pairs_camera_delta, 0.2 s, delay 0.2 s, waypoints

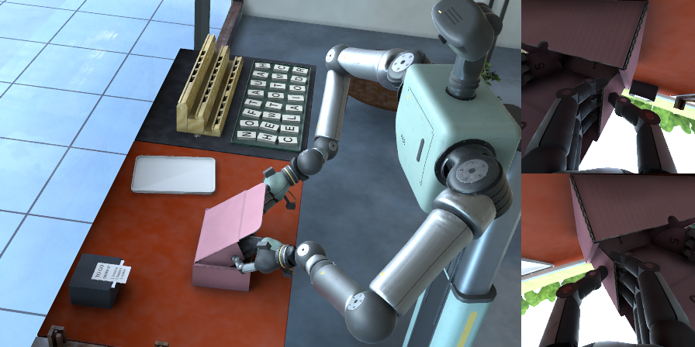R -48 97 1897, -83 56 -2, 27 36 -89, 0, tips 0 -8 144, 23 9 147, 0 7 147, -23 6 146. L -61 221 1731, -79 7 61, -37 73 -57, 0, tips 0 8 144, 23 -9 147, 0 -7 147, -23 -6 146. Base. Camera 1344, 8 -79 -60

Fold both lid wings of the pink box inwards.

R: position x=+3 y=+6 z=+6 rotation rx=+1.3 ry=-4.0 rz=+3.3 thumb thumb_x=+0 thumb_y=+4 thumb_z=-1 index index_x=+0 index_y=-3 index_z=-1 middle middle_x=+0 middle_y=-3 middle_z=-1 ring ring_x=+0 ring_y=-2 ring_z=-1 | L: position x=+4 y=+8 z=+6 rotation rx=-1.0 ry=-2.5 rz=+4.6 thumb thumb_x=+0 thumb_y=-14 thumb_z=-6 index index_x=+0 index_y=+10 index_z=-5 middle middle_x=+0 middle_y=+9 middle_z=-4 ring ring_x=+0 ring_y=+7 ring_z=-4 | base forward=+0 left=-1 turn_left=+0.0
